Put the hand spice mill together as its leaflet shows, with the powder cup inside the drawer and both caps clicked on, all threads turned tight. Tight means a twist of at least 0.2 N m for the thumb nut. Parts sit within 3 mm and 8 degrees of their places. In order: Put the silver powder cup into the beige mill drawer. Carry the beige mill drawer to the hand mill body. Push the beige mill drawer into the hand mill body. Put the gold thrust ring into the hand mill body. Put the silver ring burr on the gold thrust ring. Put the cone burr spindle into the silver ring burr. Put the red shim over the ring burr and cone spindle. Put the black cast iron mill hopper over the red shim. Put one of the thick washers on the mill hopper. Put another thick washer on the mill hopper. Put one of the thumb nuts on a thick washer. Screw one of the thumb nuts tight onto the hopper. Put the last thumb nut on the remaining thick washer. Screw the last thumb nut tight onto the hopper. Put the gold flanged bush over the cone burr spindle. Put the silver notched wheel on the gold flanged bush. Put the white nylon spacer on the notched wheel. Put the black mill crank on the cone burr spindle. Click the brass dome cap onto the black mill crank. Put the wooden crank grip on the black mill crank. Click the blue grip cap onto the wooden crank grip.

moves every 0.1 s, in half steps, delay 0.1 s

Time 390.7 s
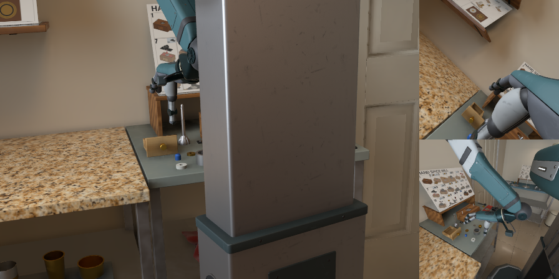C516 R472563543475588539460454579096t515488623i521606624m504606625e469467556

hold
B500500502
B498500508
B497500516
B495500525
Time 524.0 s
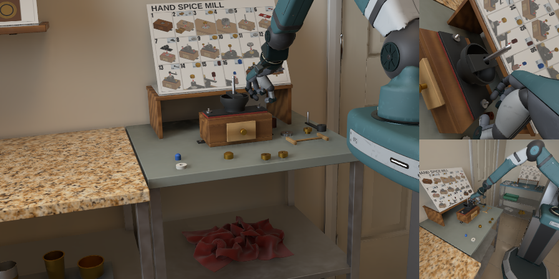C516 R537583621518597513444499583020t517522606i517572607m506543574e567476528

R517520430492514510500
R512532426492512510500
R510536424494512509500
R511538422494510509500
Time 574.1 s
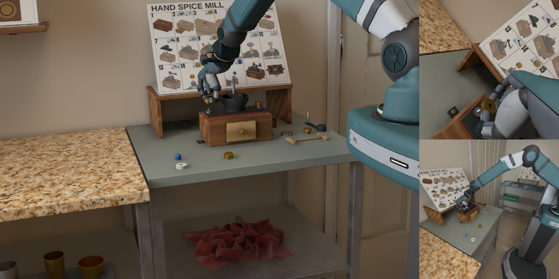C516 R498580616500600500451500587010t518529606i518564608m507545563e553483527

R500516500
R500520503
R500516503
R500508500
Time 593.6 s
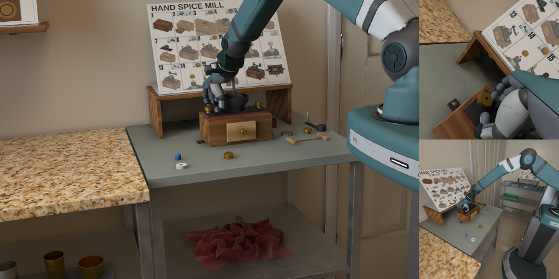C516 R500588619501600500452500588015t517526606i517568608m506543574e552487530

R449500480500492500500
R464498474
R489500484
R516502499500502500500
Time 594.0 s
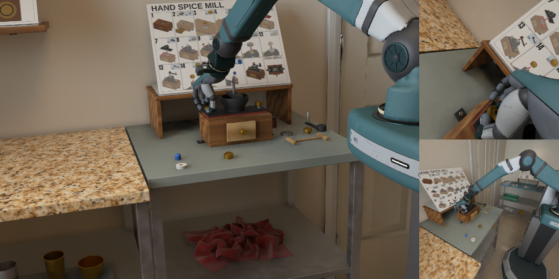C516 R494587615500600500448500586015t517525606i517568608m506543574e550488529

R527500508500504500500
R519498509
hold
hold
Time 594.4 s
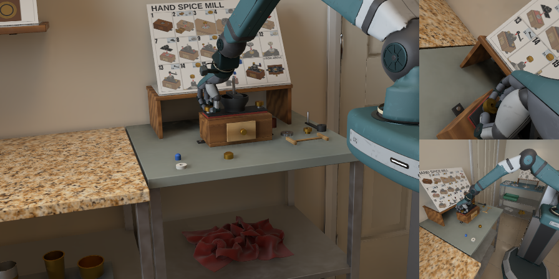C516 R497588616501600500450500587015t517526606i517568608m506543574e551487529

hold
hold
R499498498510478486500t500499500i500501500
R499498498520454473500
R499498498529444468500
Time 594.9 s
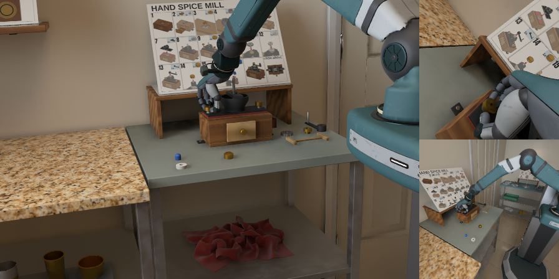C516 R498587616507600505441500581015t517525606i517568608m506543574e551486528

R499498498528448470500
R499498498519468482500
R497500500507488493500
hold
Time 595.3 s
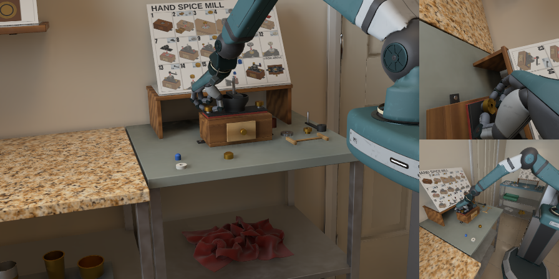C516 R498587617519595525420500560016t517525606i517569608m506543574e550485527

R500500500500500500500
hold
hold
Rt500505500i500495500
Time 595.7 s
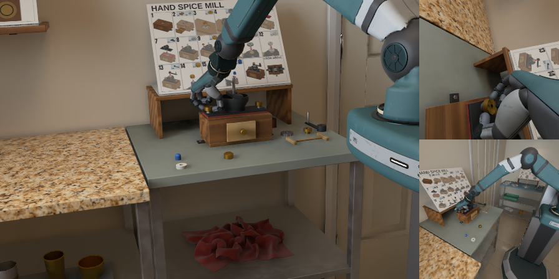C516 R498587617519595525419500559016t517525606i517569608m506543574e550485527

hold
Ri500495500
Rt500498500i501495500
Rt500503498i501494497m500500499
Rt501511495i502489494m500500497
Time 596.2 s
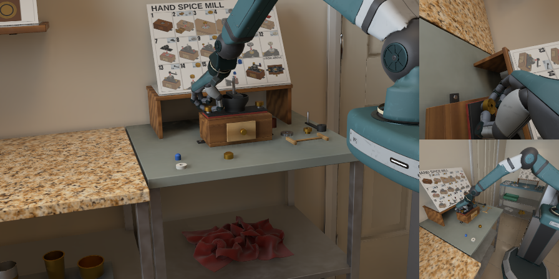C516 R498587617519595525420500559011t517527607i518564608m506543574e550485527

Rt502517493i503485491
Rm500500497
Rt502516493i503483492m500500497
Rm500500497
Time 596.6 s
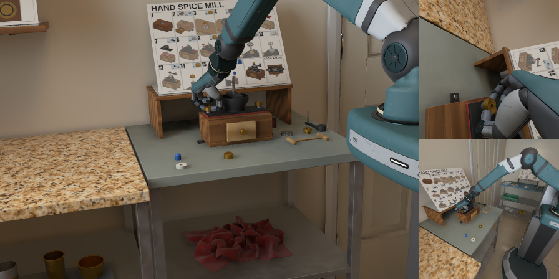C516 R498587617519595525420500559008t518530606i518563607m506543571e550485528

R499500498i502483491m500500497
R499502498498502501500t501516492m500500497
R499502498490514507500
R499502496482528515500t502517492m500500497
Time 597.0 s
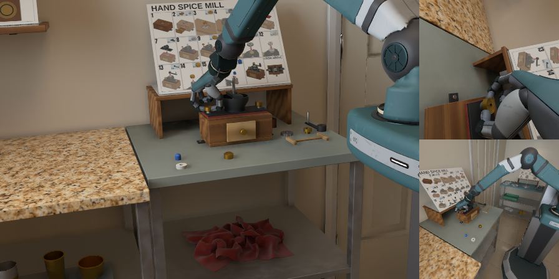C516 R498587618518595525420500560007t517530606i525562607m506543567e550485528

R500502497479536519500
R500500497481538521500t505517491m500501498
R499500498483538521500
R500500500483538521500
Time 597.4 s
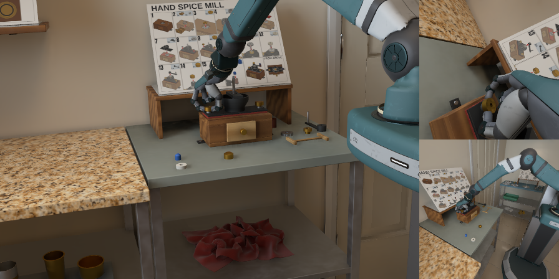C516 R498587617508600506439500579006t513532606i526561607m506544564e551486529

R500500500484538523500t508516492i495484491m500501499
R500500500488538525500t510515491
R501498502490538527500
R501500502490538527500
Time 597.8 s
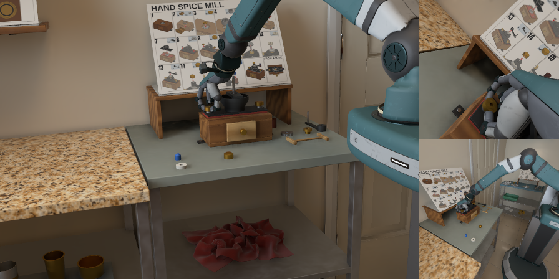C516 R497587616491600496463500593007t513532606i523563608m506545563e552486529

R501500502493538529500
R501500502495534528500t510515492i499482489
R501498502497522520500
hold
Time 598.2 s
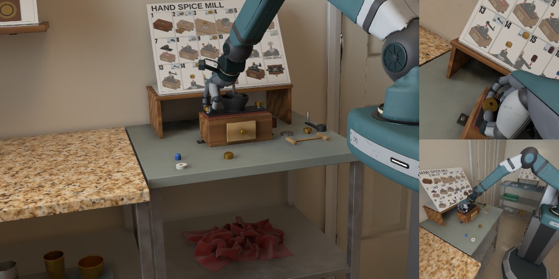C516 R496587616471596496486500599007t514532605i520564609m506545563e553484528

hold
Rt510515493i502482490
R500500500500500500500
hold
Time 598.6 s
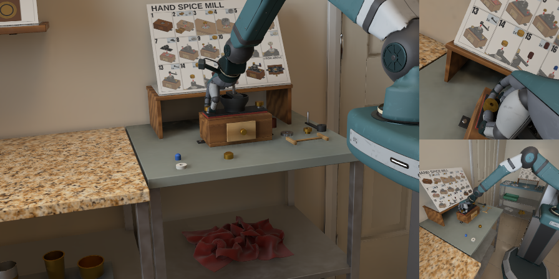C516 R496587616470595497488500599008t515532605i520564609m506545563e553484528

hold
hold
Rt507513495i501483490
R501498502t504506498i500493497
R503498505498502501500t500499500i499500500
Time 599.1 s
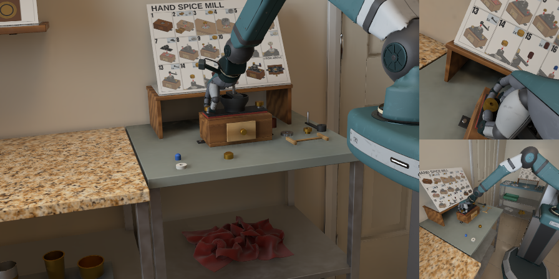C516 R496587616470595497488500599008t515532605i522563609m506545563e553484528

Rt500497500i499503500
Rt500495500i500504500
Rt501493501i499506499m500499504
Rt502493502i497505499m500498507
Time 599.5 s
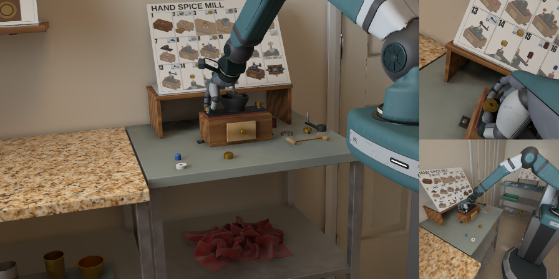C516 R496587616469595496489500599013t514528606i521567609m506545563e553484528

R503500500500500500500t502497501i497502499m500498507
Rt502500500m500500506
Rm500500505
hold
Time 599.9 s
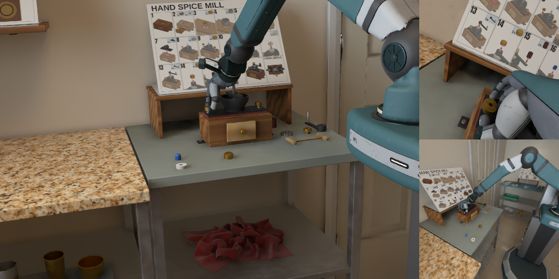C516 R497587616469595497489500599019t516523607i518571608m506543571e553484528

Rm500500502
hold
R500498500t500498500i499502500
R505480497
R511454492
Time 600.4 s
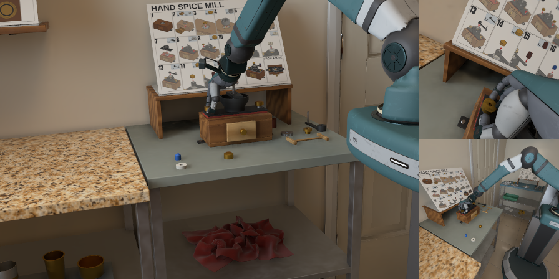C516 R497586616469595497489500599020t517522607i517572608m506543574e553483528

R524428486500500497500
R535414480
R543408477500502497500
R547410477499502496500
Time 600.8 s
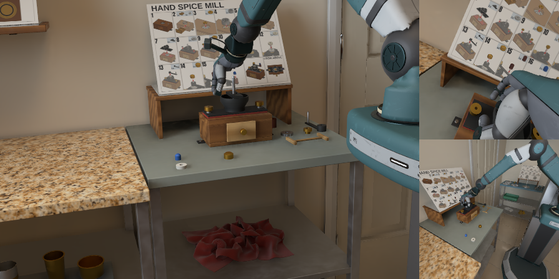C516 R504569612471596498490499599021t517522607i516573608m506543574e559471520

R560438485500502493500
R577474498500504493500
R584512512500506493500
R584540519500506493500
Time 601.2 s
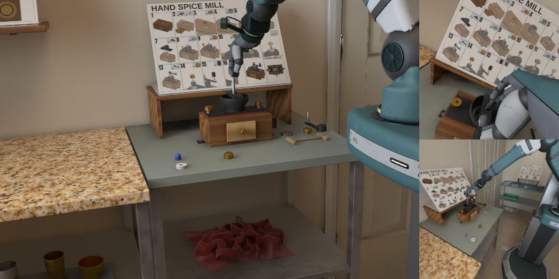C516 R519562611475597499492499600021t517522607i516573608m506543574e566464515

R581556521501506492500
R582558523501506492500
R585556523500506493500
R585556523500506493500
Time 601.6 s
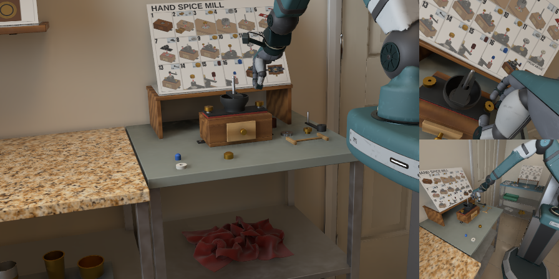C516 R536574616480598500497499600021t517522607i516573608m506543574e571468521

R582556523500506493500
R584556522500506493500
R585556523500506493500
R582558523500506493500
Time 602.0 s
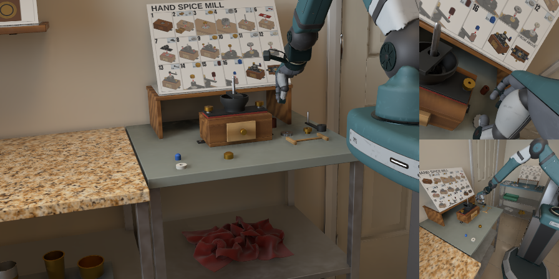C516 R553586620485599500501500600021t517522607i516573608m506543574e576474528

R577558522500506493500
R569554522500504493500
R555544520
R539532514499502496500
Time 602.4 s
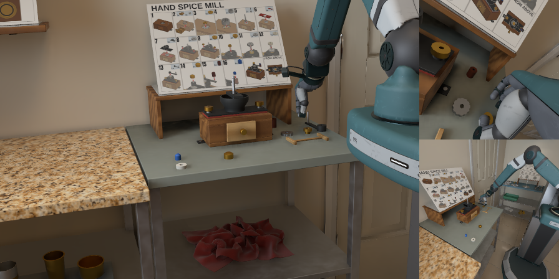C516 R567597625490599500504500600021t517522607i516573608m506543574e581482535

R527524510
R520518508500500497500
R513512505
hold
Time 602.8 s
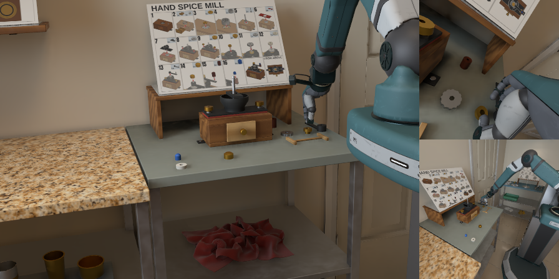C516 R571601627491600500504501600021t517522607i516573608m506543574e582485537

R502500499
hold
hold
hold
R500520500
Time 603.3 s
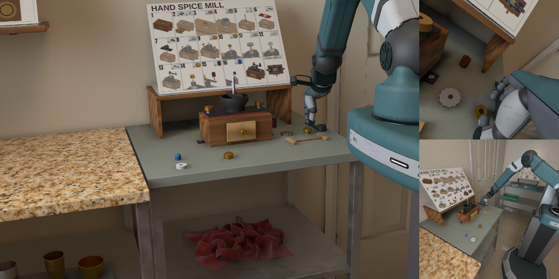C516 R571602627491600500505500600021t517522607i516573608m506543574e582485537

R500536500
R500538500
R500526500
R499514498
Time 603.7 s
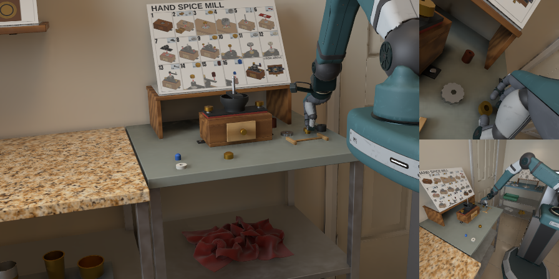C516 R571608627491600500505501600021t517522607i516573608m506543574e582490540

hold
hold
hold
Rt501505500i501495500
hold
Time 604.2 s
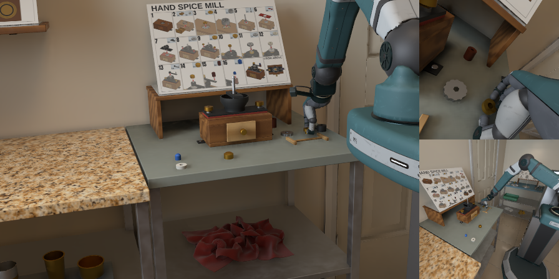C516 R571609627491600500504500600021t517522607i517572608m506543574e582490540

Rt500504500i500495500
Rt500502500i501495500
Ri501495500
Rt500502500i501495500
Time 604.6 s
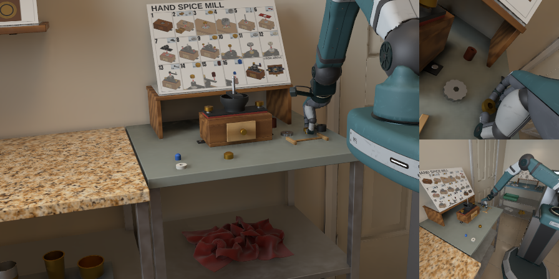C516 R571609627491600500504500600013t517527607i517567608m506543574e582490540

Rt500503500i500499500
Rt500500499i500498499
Rt500502498i500496497m500500498
Rt500505497i501493496m500500497
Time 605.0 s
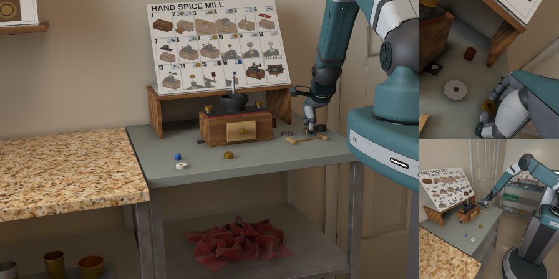C516 R571609627491600500504500600011t517527607i518564608m506543574e582490540

Ri501494497m500500497
Rt501506498i501493498m500500497
Rm500500497
Rm500500497
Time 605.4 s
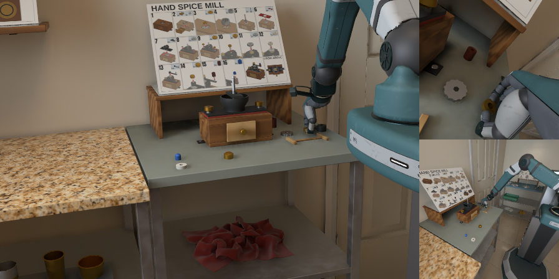C516 R571609627491600500504500600009t517529606i518563607m506543571e582490540

Rt500504498m500500497
R493488500
R482468498500496500500m500500497
R463448496500494500500
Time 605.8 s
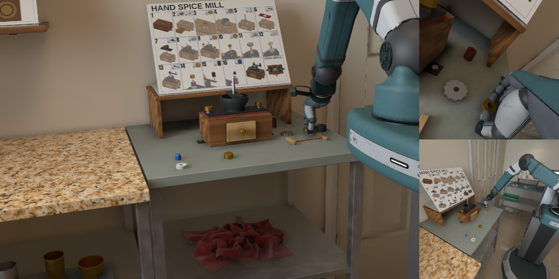C516 R570607627491600500504500600009t518530606i518563608m506543567e581488539

R444436493500490500500m500500497
R429432493500488500500
R424430492500486500500
R421430492500486500500m500502499
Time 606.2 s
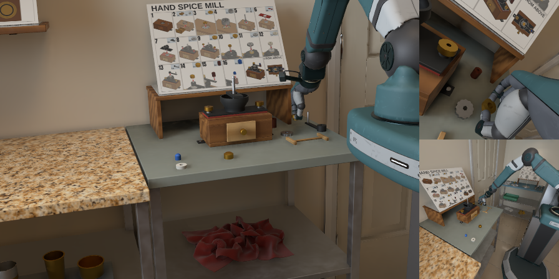C516 R558594625491600500496500600009t518530606i518563608m506543564e576480533

R421430492500486500500
R421432492500486500500
R421432492498488501500
R421430492498488501500
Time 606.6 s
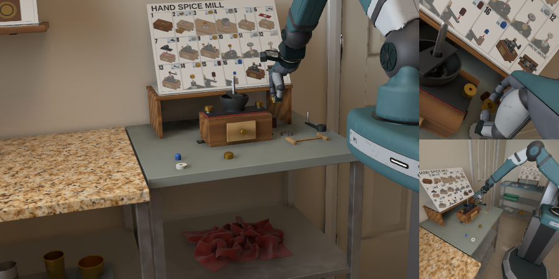C516 R544581624492600499487500599010t518530606i518563608m506545563e572475529

R421430492500486500500
R424432492500488500500
R430440491500488500500
R441450493500490500500
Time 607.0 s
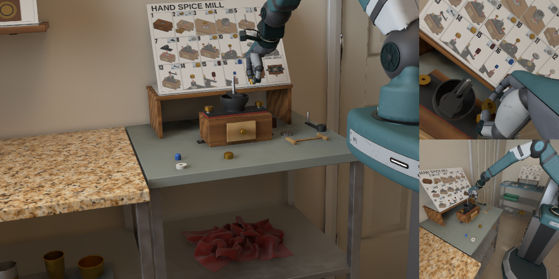C516 R528567622492600498478500598010t518530606i518563608m506545563e568471523

R455464495500494500500
R466478497500496500500
R473490497500496500500
R480498497
